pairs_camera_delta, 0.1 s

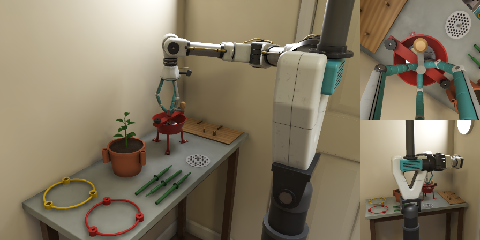R -46 -44 1398, -3 92 38, -43 34 -84, 15, tips 0 -11 198, 13 8 199, -13 7 199. Base. Camera 1488, 2 -92 -38

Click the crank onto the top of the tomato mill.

position x=+1 y=+1 z=+2 rotation rx=-0.4 ry=-0.1 rz=+0.3 grip=-2 thumb thumb_x=+0 thumb_y=+19 thumb_z=-7 index index_x=-25 index_y=-14 index_z=-11 middle middle_x=+27 middle_y=-15 middle_z=-12 | base forward=+0 left=+0 turn_left=+0.0
